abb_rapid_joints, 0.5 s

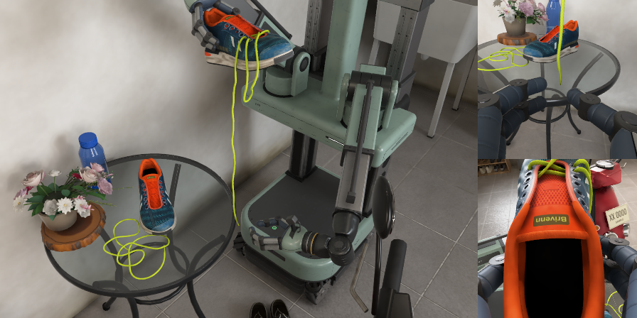R joints 1 133 252 59 -110 39, 565 15 1284, 9 80 -59, 99 -12 -1, 73, tips 0 -48 146, 12 43 147, -12 42 146. L joints 24 76 175 75 -100 -17, 620 174 775, 18 -96 -21, -98 -18 0, 21, tips 0 19 144, 12 -19 145, -12 -19 145. Torso joints 460. Camera 1319 698 1758, -58 -50 -64, -65 76 1
T_ROB_R: MoveAbsJ [1.4,132.9,252.0,59.3,-110.2,39.3], vmax, fine, tool0;
T_ROB_R: g_MoveTo 73.2;
T_ROB_R: Set_thumb [0.0,-47.8,145.5];
T_ROB_R: Set_index [11.5,43.0,146.8];
T_ROB_R: Set_middle [-11.5,42.0,146.3];
T_ROB_L: MoveAbsJ [24.3,76.0,174.6,74.7,-100.1,-16.7], vmax, fine, tool0;
T_ROB_L: g_MoveTo 20.8;
T_ROB_L: Set_thumb [0.0,18.8,144.0];
T_ROB_L: Set_index [11.5,-19.1,145.5];
T_ROB_L: Set_middle [-11.5,-19.1,145.5];
Set_torso [460.4];

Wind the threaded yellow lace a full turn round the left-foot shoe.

T_ROB_R: MoveAbsJ [1.5,132.9,251.6,59.6,-110.0,39.4], vmax, fine, tool0;
T_ROB_R: g_MoveTo 58.3;
T_ROB_R: Set_thumb [0.0,-21.6,141.8];
T_ROB_R: Set_index [11.5,20.3,143.4];
T_ROB_R: Set_middle [-11.5,20.2,143.5];
T_ROB_L: MoveAbsJ [19.5,75.9,163.2,76.1,-95.5,-15.7], vmax, fine, tool0;
T_ROB_L: g_MoveTo 22.7;
T_ROB_L: Set_thumb [0.0,20.4,145.2];
T_ROB_L: Set_index [11.5,-19.5,146.1];
T_ROB_L: Set_middle [-11.5,-19.5,146.1];
